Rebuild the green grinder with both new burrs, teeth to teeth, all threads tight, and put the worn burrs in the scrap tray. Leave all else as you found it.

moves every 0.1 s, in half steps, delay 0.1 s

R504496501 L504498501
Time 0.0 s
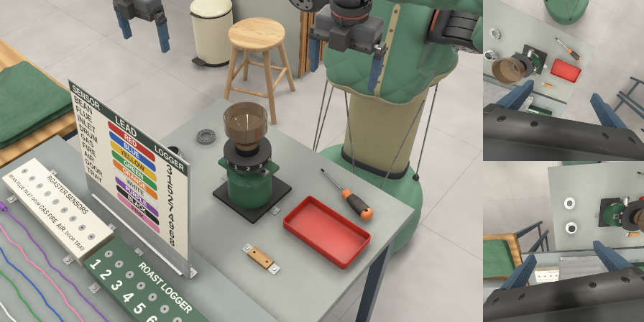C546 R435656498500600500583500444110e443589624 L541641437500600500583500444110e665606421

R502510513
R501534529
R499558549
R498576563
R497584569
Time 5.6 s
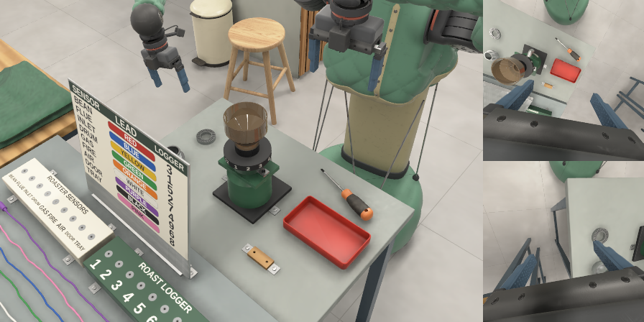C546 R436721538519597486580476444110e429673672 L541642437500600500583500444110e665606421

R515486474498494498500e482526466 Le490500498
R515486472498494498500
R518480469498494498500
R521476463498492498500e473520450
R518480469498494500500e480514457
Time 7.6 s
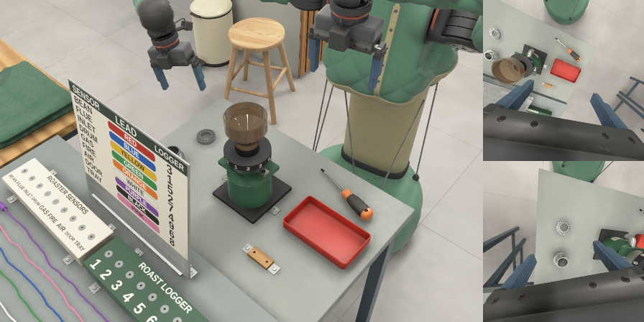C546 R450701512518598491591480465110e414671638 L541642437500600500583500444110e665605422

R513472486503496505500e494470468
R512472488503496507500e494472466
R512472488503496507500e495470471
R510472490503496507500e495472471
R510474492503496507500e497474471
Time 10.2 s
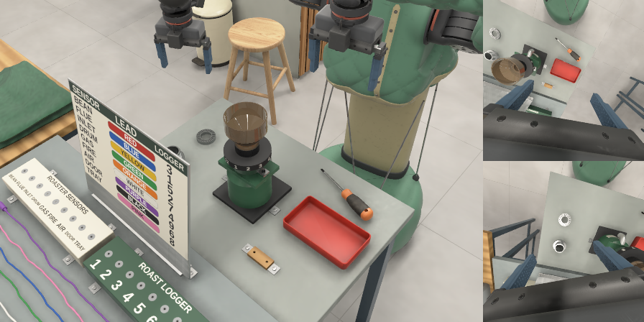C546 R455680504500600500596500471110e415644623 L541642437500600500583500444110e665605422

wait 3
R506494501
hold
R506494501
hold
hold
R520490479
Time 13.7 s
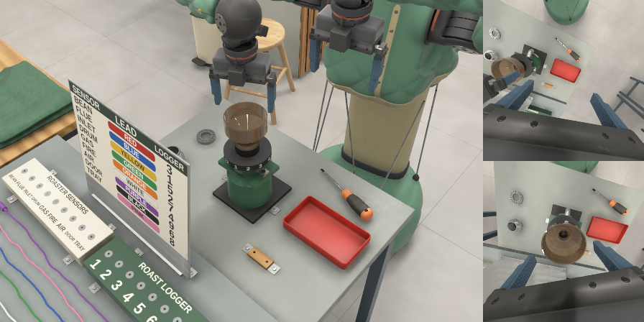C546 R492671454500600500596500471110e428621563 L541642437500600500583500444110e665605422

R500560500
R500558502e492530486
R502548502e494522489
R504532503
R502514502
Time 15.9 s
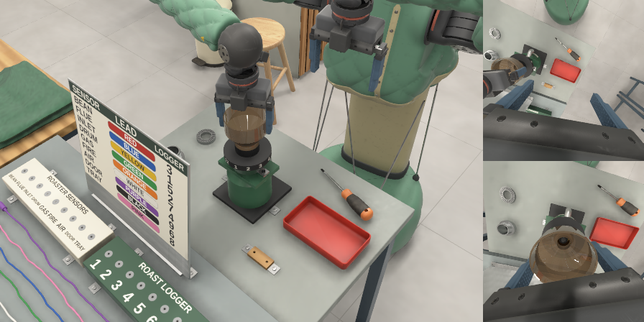C546 R492687454500600500596500472100e426628561 L541642437500600500583500444110e665605422

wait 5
R502496502
hold
hold
R502472502
R501448506
R504434521
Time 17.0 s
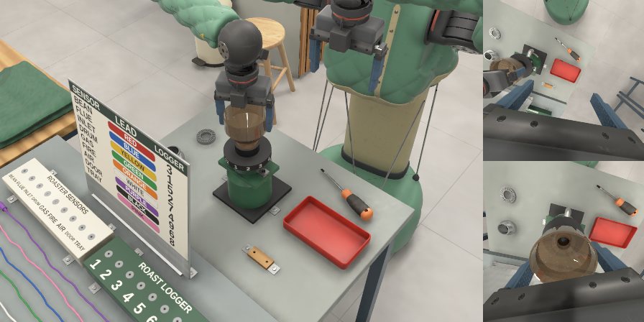C546 R492683454500600500596500472100e426627562 L541642437500600500583500444110e665605422

R505442540e502480523
R505474568e490492543
R508512589e477516555
R506544597e473530558
R506560599502500500500e472536560
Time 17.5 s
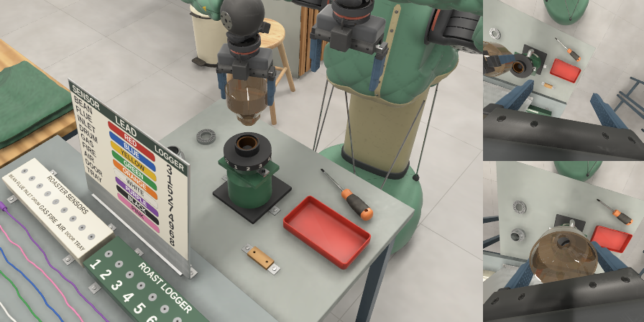C546 R494678469500600499596500472100e424624572 L541641437500600500583500444110e665605422

R506568595e473540556
R510572587e474544550
R509580581e477548545
R507588572e478552539
R505592558e481552527
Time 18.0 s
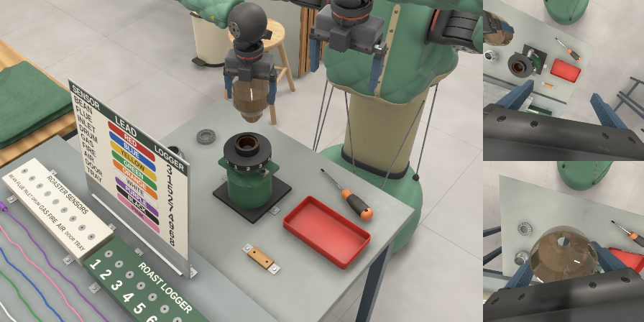C546 R496698492500600500596500472100e417633588 L541642437500600500583500444110e665605422

R505600548e483552515
R506602532e486552501
R505596519e490550490
R502574509e492538486
R504552503
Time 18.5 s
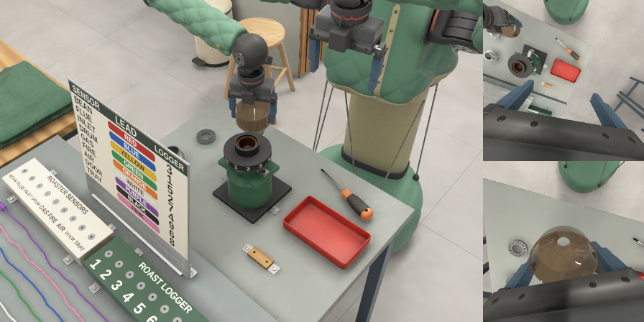C546 R496723501500600500596500472100e414646593 L541642437500600500583500444110e665605422

R504532501
R504520501500500500510
R502508500
hold
hold
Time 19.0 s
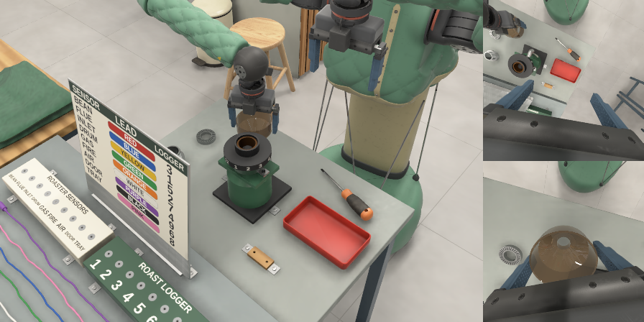C546 R496731501500600500596500472110e413650591 L541642437500600500583500444110e665605422

hold
R502498500
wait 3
R502474502
R502448500500502500500
R501418494498518500500e509464506
R503400486500538500468e513450498
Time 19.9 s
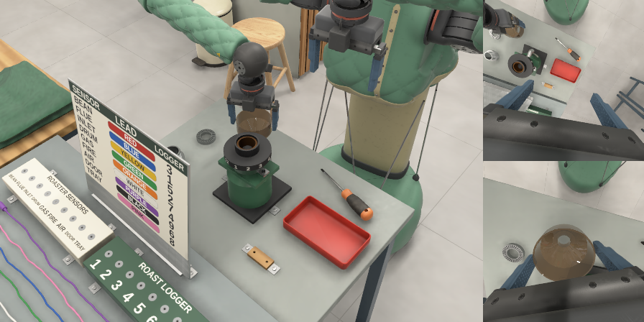C546 R496726501500600500596500471110e413649592 L541642437500600500583500444110e665605422

R500396467500558500500e517444483
R500406445500568500500
R496416426500574500500
R496424412500576500500
R495436406500576500500e530450426
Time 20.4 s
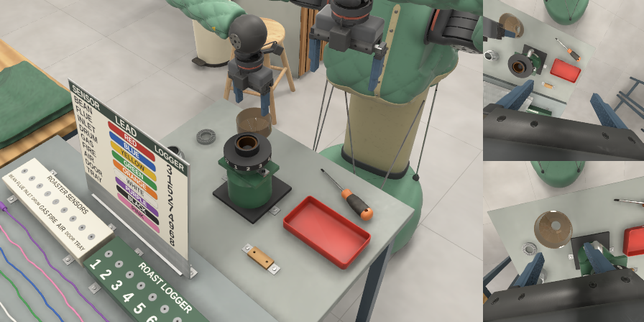C546 R495702490500600500570500428078e417635588 L541642437500600500583500444110e665605422

R496446404500574502500e533450425
R494450401500576502500e535456421
R495458399500574500500e538464418
R494486411500566500500
R495516430498556502500
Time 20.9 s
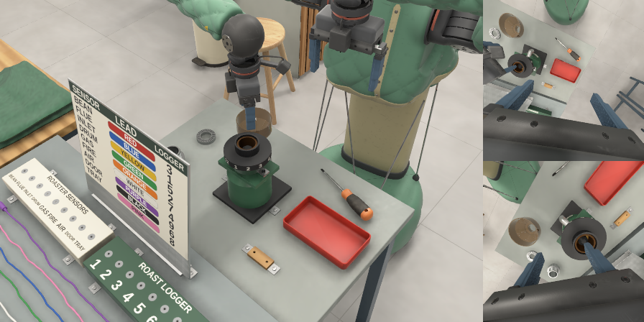C546 R493688464500600501508501400078e426621570 L541642437500600500583500444110e665605422

R497546461498538502500
R498564487498522500500
R500560502498510500500e495528481
R499540504498502500460e499518484
R502520502500500500460e499514486
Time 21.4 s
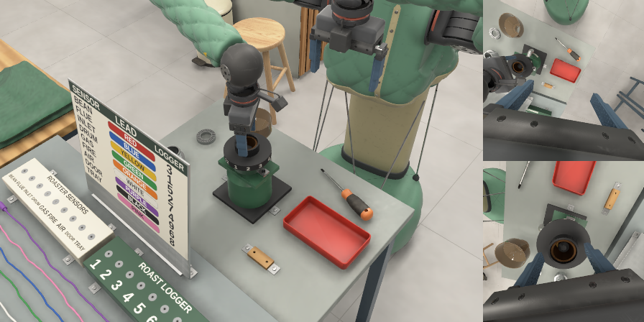C546 R492699454500600500477500403078e428623561 L541642437500600500583500444110e665605422

R502506502500500500460
R502500502500500500460
R502500502500500500490
R502500502500500500490
R502500502500500500490
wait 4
R502500502500452500500
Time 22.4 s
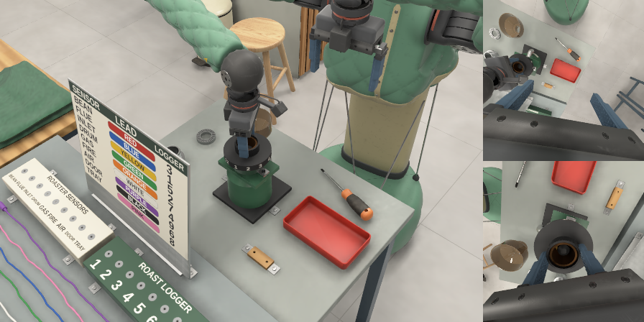C546 R492702454500600500477500403058e428624560 L541642437500600500583500444110e665605422

R502498502500404500500e490534488
R502498502500380500500
R502498502500378500500e490538488
R502498502500378500500
R502498502500384500500e492536488
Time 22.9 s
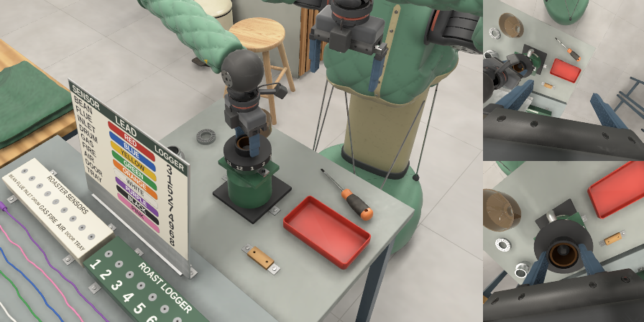C546 R492702454500600500558500418057e425630560 L541642437500600500583500444110e665605422

R502498502500384500500
R502498502500388500500e494532487
R502498502500384500500
R502498502500384500500e494530489
R502498502500386500500
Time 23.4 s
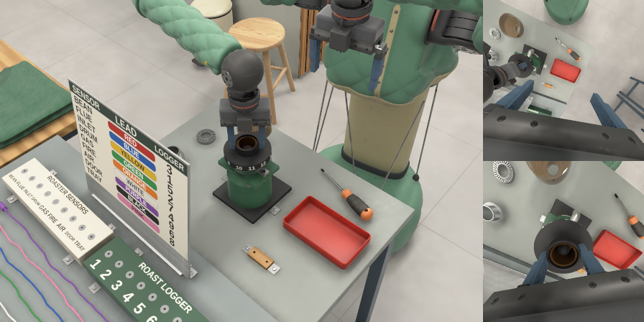C546 R492702454500600500600500509057e423637559 L541642437500600500583500444110e665605422

R502498502500388500500e496530489
R502498502500386500500
R502498502500386500500e496528491
R502498502500390500500
R502498502500384500500e498524489
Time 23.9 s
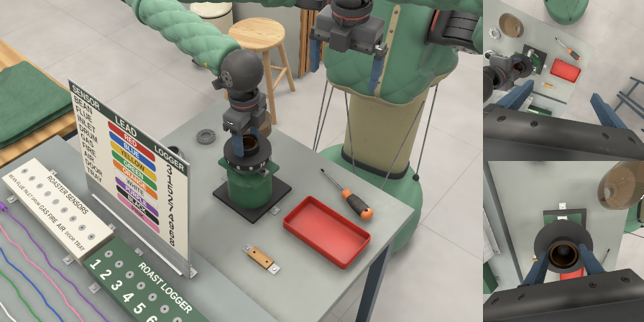C546 R492702454500600500545500589057e422644559 L541642437500600500583500444110e665605422

R502498502500388500500
R502498502500388500500e498526489
R502498502500386500500
R502498502500386500500e498528489
R502498502500388500500
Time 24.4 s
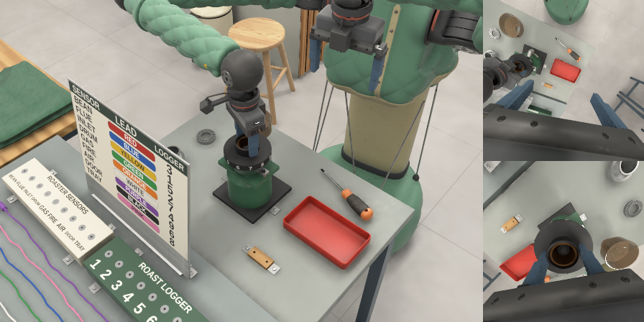C546 R492702454500600500448500586057e420649558 L541642437500600500583500444110e665605422

R502498502500384500500e500524488
R502498502500386500500
R502498502500396500500e500522490
R502498502500432500500
R502498502500472500500
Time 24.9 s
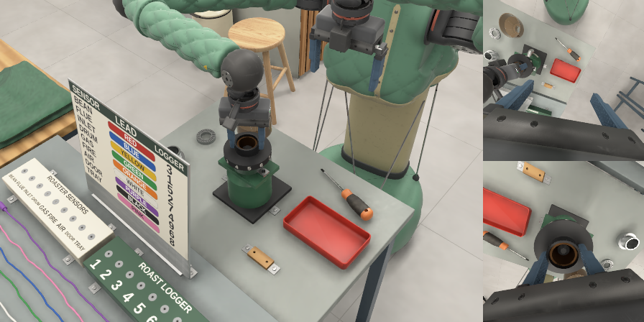C546 R492702454500600500400500506057e420654557 L541642437500600500583500444110e665605422

hold
hold
R502498502500500500512
hold
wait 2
R502498502500508500500
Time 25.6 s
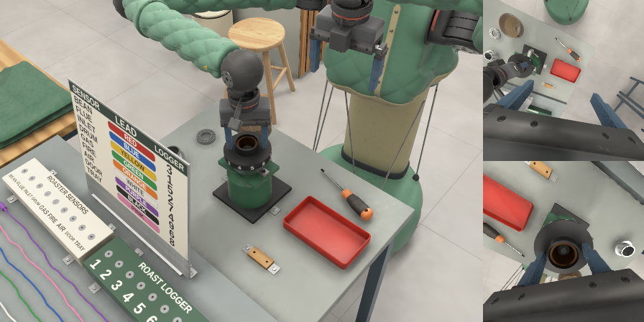C546 R492702454500600500400500500069e420654557 L541642437500600500583500444110e665605422

R502498502500546500500e503496494
R502498502500586500500
R502496502500608500500e505486495
R500496502500614500500
R500496500500614500500e505486495
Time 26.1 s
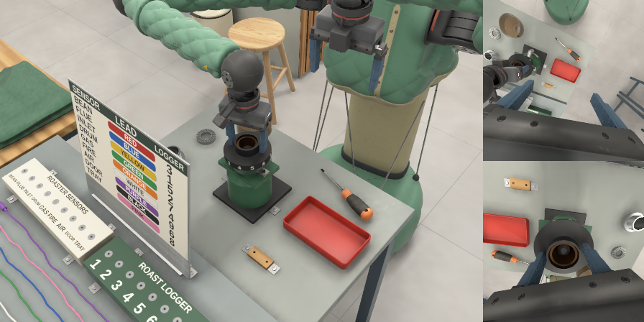C546 R493702454500600500413500549069e420652557 L541642437500600500583500444110e665605422

R502498502500612500500
R502496502500612500500e505484497
R502496502500612500500
R502498502500612500500e507482493
R502498502500612500500
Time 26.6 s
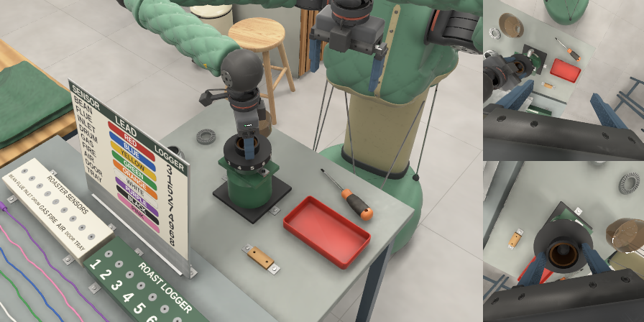C546 R492702454500600500497500600069e421647558 L541642437500600500583500444110e665605422

R500496502500612500500
R500496500500612500500e508486491
R502496500500614500500
R502498502500616500500e507480495
R502498502500616500500
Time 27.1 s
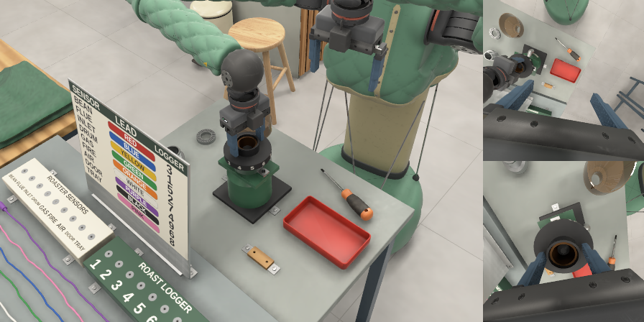C546 R492702454500600500583500556069e422641559 L541642437500600500583500444110e665605422

R502496502500612500500e509478494
R502498502500612500500
R500496502500612500500e509480496
R500498502500614500500
R502496502500614500500e509478494
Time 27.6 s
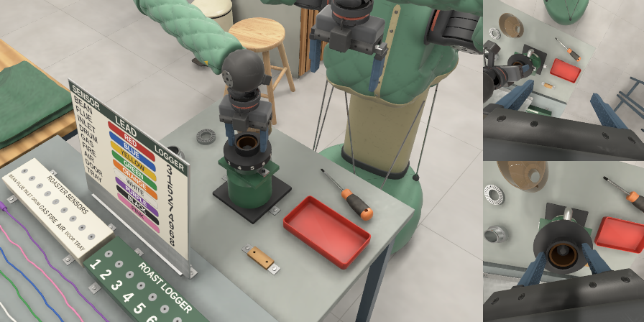C546 R493702454500600500591500458069e424635559 L541642437500600500583500444110e665605422

R502496502500616500500
R502496502500618500500e511474494
R502498502500620500500
R502496500500612500460e511478494
R500498502500572500460
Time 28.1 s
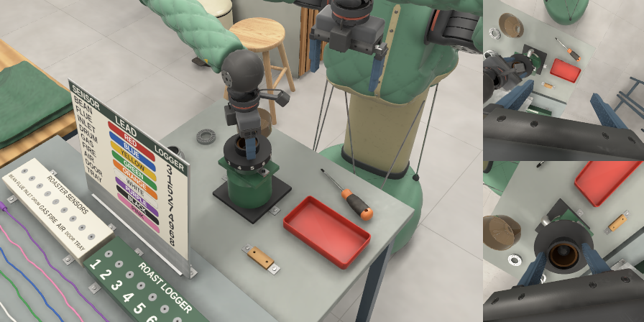C546 R493702454500600500510500400069e426627560 L541642437500600500583500444110e665605422

R500498502498528500460
R500498502498506500490
R500498502500492500490
R500498502498452500490e498516489
R500498502498410500500
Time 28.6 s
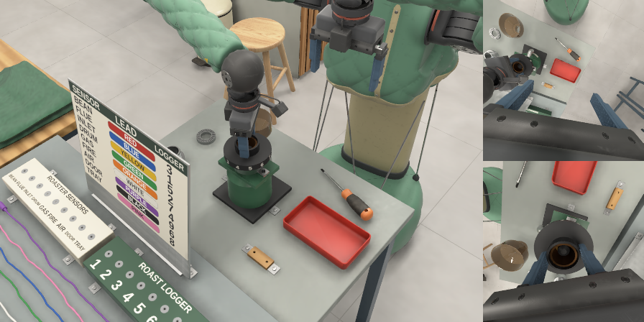C546 R493702454500600501479501402058e427625560 L541642437500600500583500444110e665605422

R500498502498384500500e487538492
R500496502498380500500
R500498500498384500500e490538490
R500498500498384500500
R500498500498384500500e492536490
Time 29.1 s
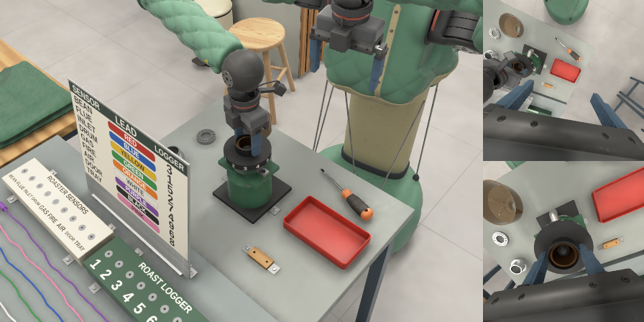C546 R493702454500600500566501425058e425632560 L541642437500600500583500444110e665605422

R500498500500386500500
R502498500500386498500e494532489
R502498500500386498500
R502498500500386498500e494532489
R502498500500386498500
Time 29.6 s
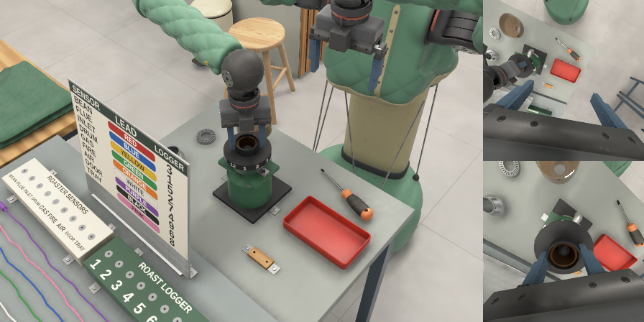C546 R492702454499600500598501518058e423639559 L541642437500600500583500444110e665605422

R502498500500386498500e496530489
R504498501500388498500
R504498501500384498500e496530489
R504498501500384498500
R504498501500384498500e498528487
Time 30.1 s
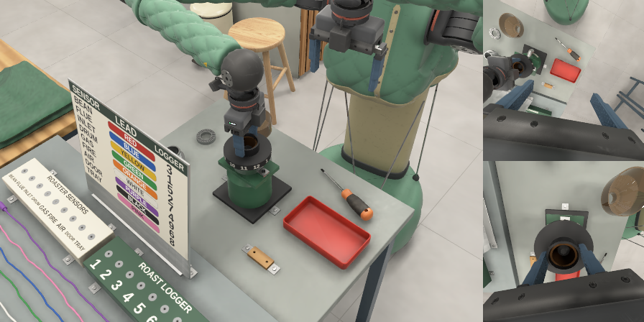C546 R492702454500600500537500593058e421645558 L541642437500600500583500444110e665605422

R504498501500384500500
R504498503502384500500e498528487
R504498503502388500500
R504498503502386500500e501524486
R504498503502388500500
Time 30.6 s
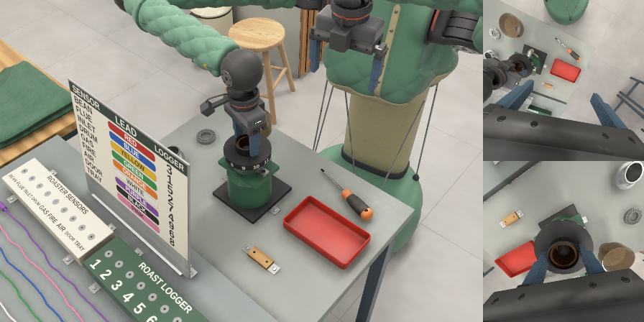C546 R492702454500600499439500579058e420650558 L541642437500600500583500444110e665605422

R504496503502386500500e500522488
R503496505500392500500
R503496505500430500500
hold
R503498505500496500500
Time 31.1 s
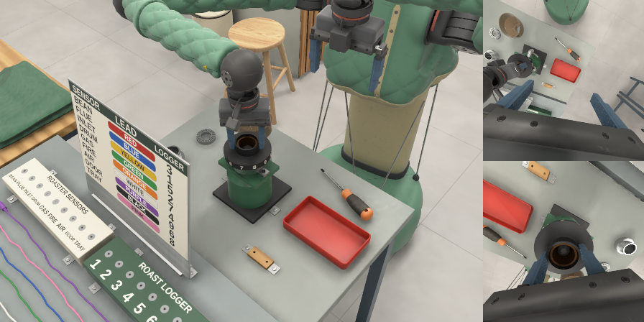C546 R492702454500600500400500502058e420655557 L541642437500600500583500444110e665605422

hold
hold
R501498504500500500511
hold
hold
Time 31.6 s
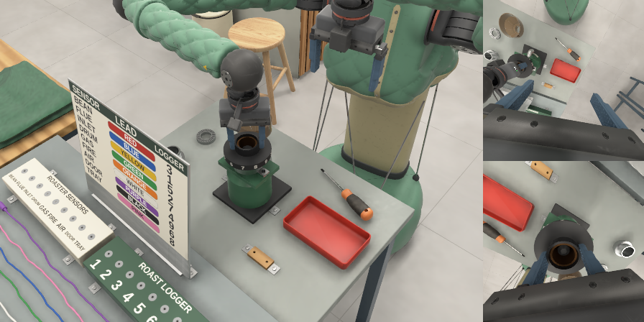C546 R492702454500600500400500500062e420655557 L541642437500600500583500444110e665605422

hold
R502498500500508500500
R502498500500546500500e503494494
R502496500500588500500
R502494502500608500500e505484495
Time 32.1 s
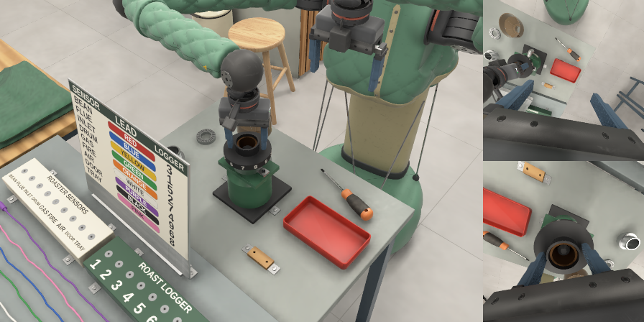C546 R492702454500600500402500522069e420654557 L541642437500600500583500444110e665605422

R502496502502612500500
R502496502500614500500e505484495
R502498502500612500500
R500498502500612500500e505486497
R500498502500612500500
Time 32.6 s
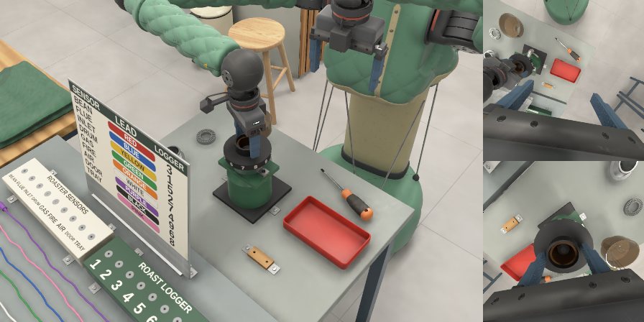C546 R493702454500600500467500594069e420649558 L541642437500600500583500444110e665605422

R502496502500614500500e507484493
R502496502500612500500
R502496500500612500500e507482493
R500498502500614500500
R500496502500614500500e507482493
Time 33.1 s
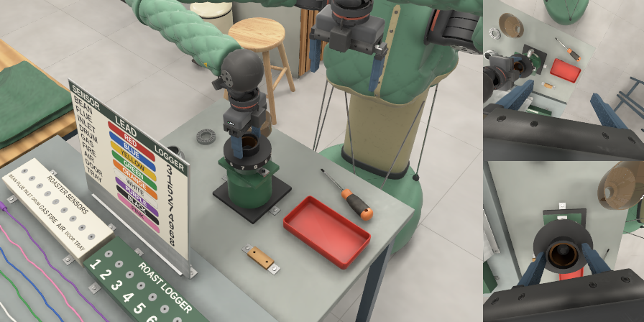C546 R493702454500600500562500578069e421644558 L541642437500600500583500444110e665605422

R502498502500614500500
R502496500500614500500e507480495
R502498502500614500500
R502496502500612500500e509480494
R502496502500614500500
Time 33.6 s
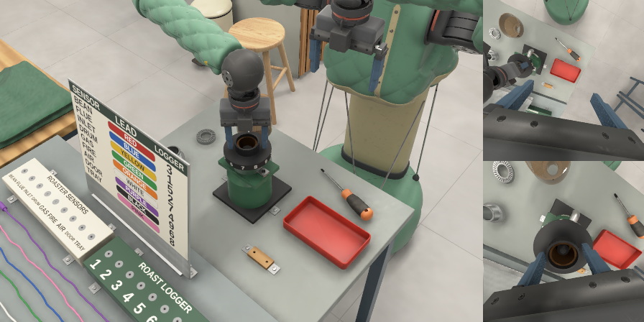C546 R493702454500600500599500487069e423638559 L541642437500600500583500444110e665605422

R500496502500612500500e509480494
R500498502500612500500
R502496500500616500500e511476494
R502498500500620500500
R502496502500616500500e511474494
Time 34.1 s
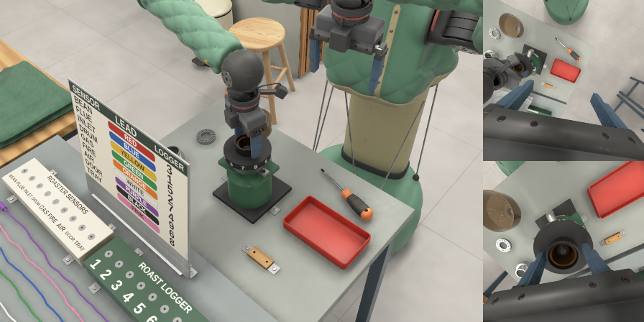C546 R492701454500600500540500408069e425630560 L541642437500600500583500444110e665605422

R502498502498610500460
R500496502498570500460
R500498502500530500460
R500496502500506500490
R500496502500492500490
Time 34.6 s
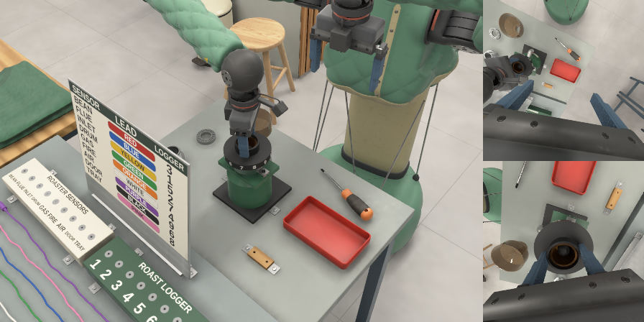C546 R493702454500600500477500403058e427625560 L541642437500600500583500444110e665605422

R500496502500452500490e498516489
R500496502500408500500
R500496502500384500500e490536488
R500496500500378500500
R500496500500380500500e492536486
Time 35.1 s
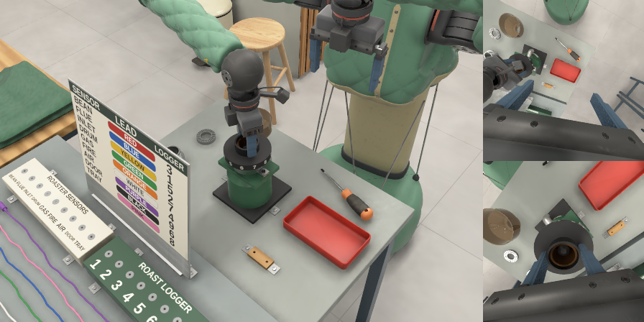C546 R493702454500600500539500408058e426629560 L541642437500600500583500444110e665605422

R500496500500382500500
R500496500500382500500e492536488
R500496500500386500500e494530489
R500496498500386500500
R502496498500386500500e494532489
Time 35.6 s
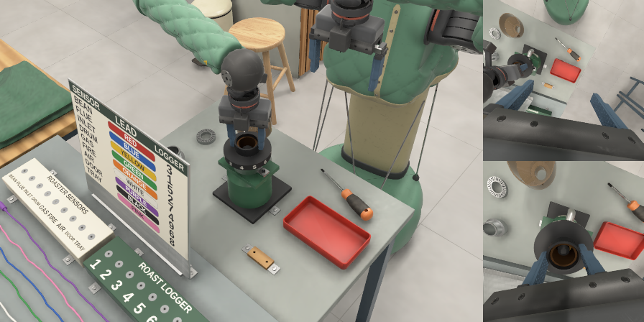C546 R492702454500600500599500487058e423636559 L541642437500600500583500444110e665605422

R502496498498384500500
R502496498498384500500e496528489
R502496498500386500500
R504496499500386500500e496530487
R504496499500384498500
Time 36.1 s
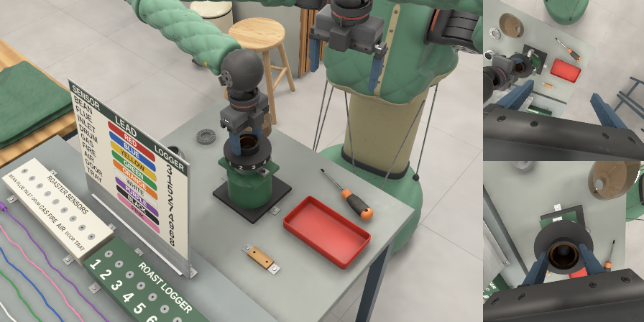C546 R492701454499600500563500578058e422642558 L541642437500600500583500444110e665605422

R504496501500386498500e498528487
R504496501500386498500
R504496501500386498500e498526489
R504496501500384498500
R504496501500386500500e501526486
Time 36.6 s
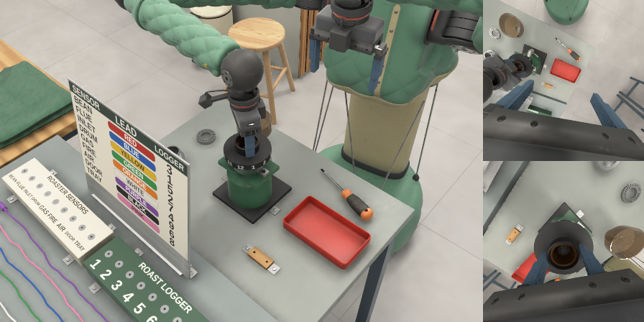C546 R492701454500600500467500594058e421648558 L541642437500600500583500444110e665605422

R504496501500384500500
R504496503500384500500e500522490
R504496503500384500500
R504496503500392500500e500522490
R504496503500432500500
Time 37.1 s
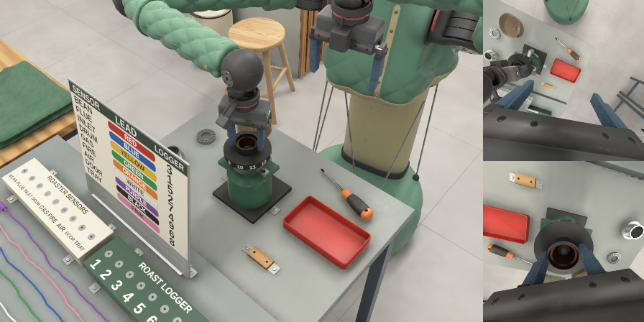C546 R492701454500600500402500521058e420653557 L541642437500600500583500444110e665605422

hold
hold
hold
R502496502500500500511
hold
hold
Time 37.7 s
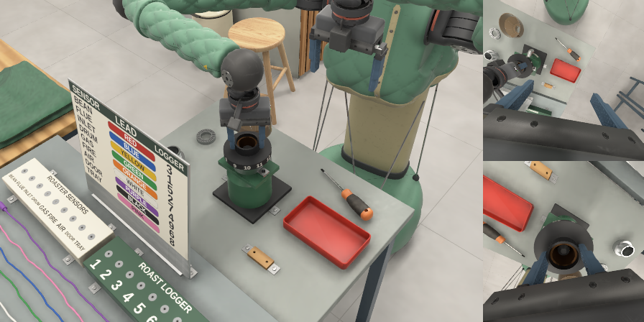C546 R492701454500600500400500500064e420654557 L541642437500600500583500444110e665605422

hold
R502498502500524500500
R502498502500568500500e503496494
R502498502500600500500
R502496502500610500500e505484495
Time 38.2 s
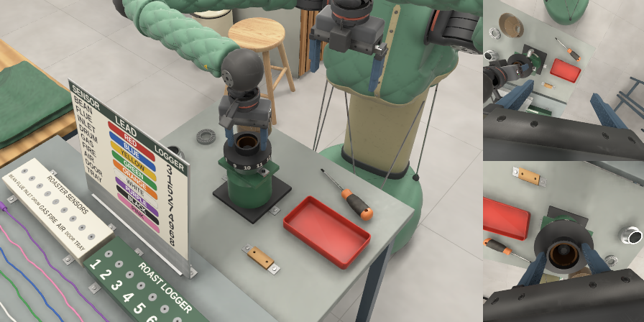C546 R492701454500600500405500531069e420654557 L541642437500600500583500444110e665605422

R502496502500614500500
R502496502500612500500e505486495
R500498502500614500500
R500498500500614500500e505486495
R502498502500612500500
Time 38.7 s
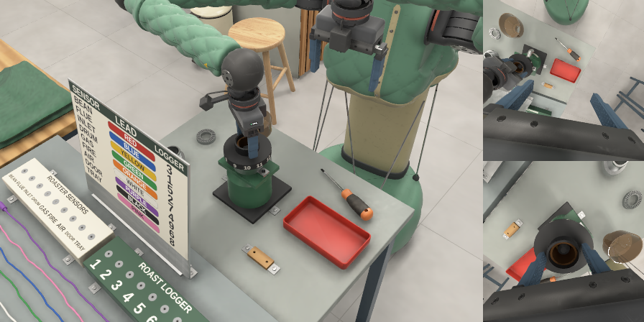C546 R492701454500600500477500597069e421649558 L541642437500600500583500444110e665605422

R502496502500612500500e505484497
R502496502500614500500
R500496502500614500500e507482495
R500498502500614500500
R500496500500612500500e507480495
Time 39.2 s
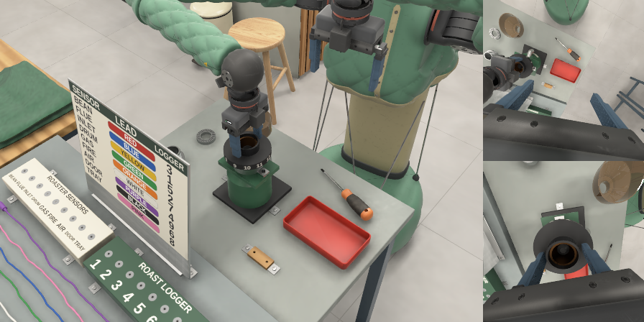C546 R492701454500600500570500571069e422643558 L541642437500600500583500444110e665605422

R502498502500614500500
R502496502500614500500e507480495
R502498502500614500500
R502496502500612500500e509480494
R502496502500616500500
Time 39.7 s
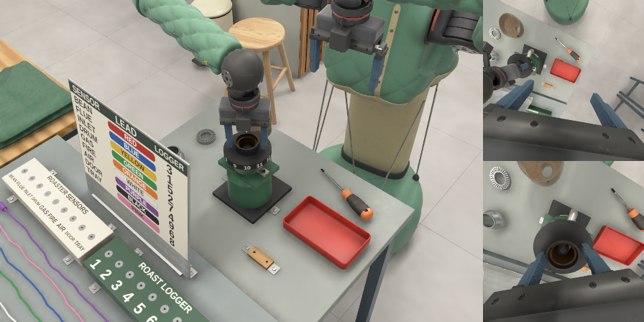C546 R492701454500600500597500478069e423637559 L541642437500600500583500444110e665605422

R502496500500614500500e509480494
R500498500500614500500
R502498502500616500500e511476494
R502496502500618500500
R502494502500620500500e513472494
